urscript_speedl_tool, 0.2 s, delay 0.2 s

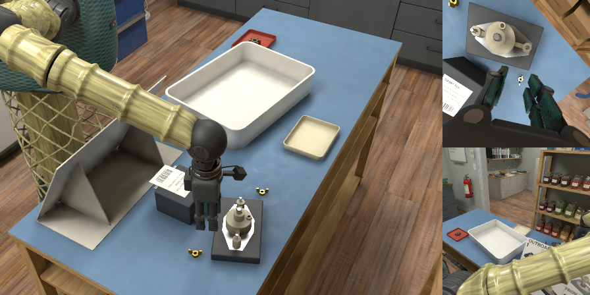R -27 862 730, 1 100 0, -11 0 -99, 42. Base. Camera 989, 0 67 75, 100 0 0

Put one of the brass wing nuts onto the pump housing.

speedl(in_tool([-0.024, 0.027, 0.121, 0.01, 0.00, 0.00]), a=5)
rq_move(160)
set_base([0.000, 0.000, 0.00])
